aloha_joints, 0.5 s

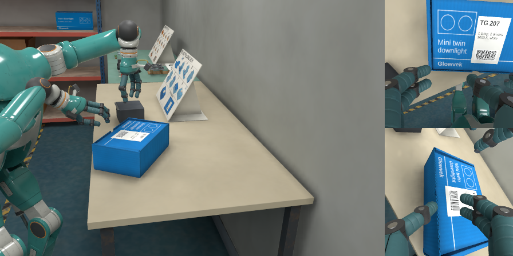R joints 92 41 -60 135 -138 69 -82, 397 114 150, 39 70 -59, 82 2 57, 33, tips 0 -26 146, 12 24 147, -12 24 147. L joints 109 86 -60 118 -70 99 -23, 426 252 204, -1 -1 -100, 11 -99 1, 53, tips 0 36 145, 12 -35 147, -12 -34 146. Torso joints 399. Base. Camera 1114 -803 591, -35 86 -38, 92 39 3
[1.898, 1.494, -1.046, 2.055, -1.225, 1.735, -0.405, 0.42, 0.000, 0.036, 0.145, 0.012, -0.035, 0.147, -0.012, -0.034, 0.146, 1.601, 0.716, -1.043, 2.362, -2.405, 1.205, -1.439, 0.26, 0.000, -0.026, 0.146, 0.012, 0.024, 0.147, -0.012, 0.024, 0.147, 0.399, 0.000, 0.000, 0.000]

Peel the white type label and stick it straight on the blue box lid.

done
